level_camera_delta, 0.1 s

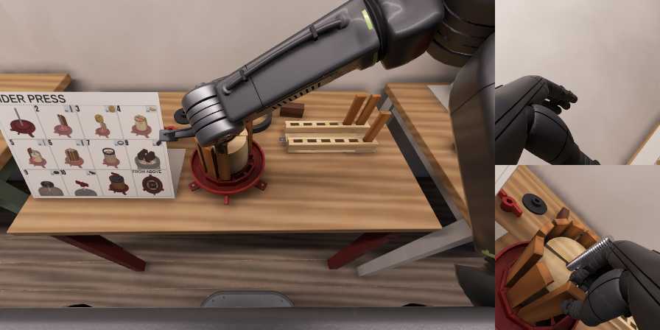R -58 374 319, 0 100 0, 0 0 100, 7, tips 12 28 104, 20 48 105, 5 49 105, -8 35 47, -18 35 42. L -403 163 325, 27 79 56, -34 62 -71, 81, tips 13 10 103, 18 -89 104, 3 -90 105, -11 -90 102, -24 -88 86. Base. Head 0 54. Camera 583, 0 81 58, 100 0 0

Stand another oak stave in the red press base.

R501501503500502500493t502512496i499492497m500495498r500499501l500500500 L500500500 B500500500
